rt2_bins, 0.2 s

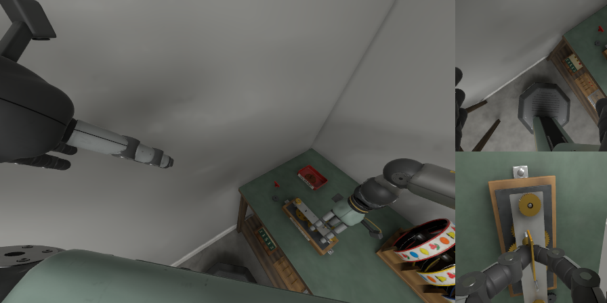R 378 -352 128, -10 12 -99, -62 77 16, 0, tips 0 -7 144, 23 90 140, 0 5 146, -23 86 142. L 243 194 594, 42 0 -91, 1 -100 0, 126, tips 0 76 145, 23 -74 147, 0 -74 147, -23 -74 147. Base. Camera 131 11 752, 66 10 -74, 15 -99 0

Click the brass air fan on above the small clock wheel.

0 128 127 125 128 128 128 255 128 128 128 128 128 128 128 128 128 128 128 128 128 128 128 128 128 128 0 128 128 128 128 128 128 128 128 128 128 128 128 128 128 128
